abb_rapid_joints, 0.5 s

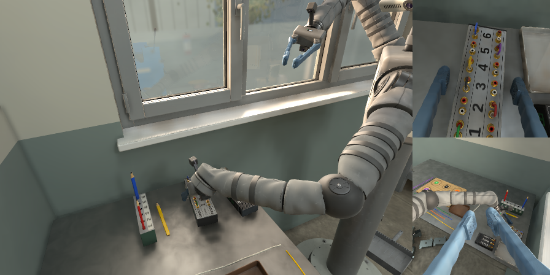R joints 148 8 -113 112 24 4 103, 347 266 1297, 11 89 -44, 98 -2 21, 18. L joints 19 63 -21 75 116 -67 143, 576 515 819, 50 -41 -76, -63 -77 0, 104. Camera 138 1042 1428, 52 -71 -47, -82 -57 -5
T_ROB_R: MoveAbsJ [148.0,7.6,-112.7,112.3,24.0,3.8,103.3], vmax, fine, tool0;
T_ROB_R: g_MoveTo 17.8;
T_ROB_L: MoveAbsJ [19.3,63.0,-21.2,74.6,116.0,-66.7,142.9], vmax, fine, tool0;
T_ROB_L: g_MoveTo 104.0;

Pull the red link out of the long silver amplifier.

T_ROB_R: MoveAbsJ [170.7,0.6,-135.4,110.4,-0.3,40.9,126.4], vmax, fine, tool0;
T_ROB_L: MoveAbsJ [19.0,62.0,-21.3,73.5,115.4,-66.0,141.6], vmax, fine, tool0;
T_ROB_L: g_MoveTo 64.0;
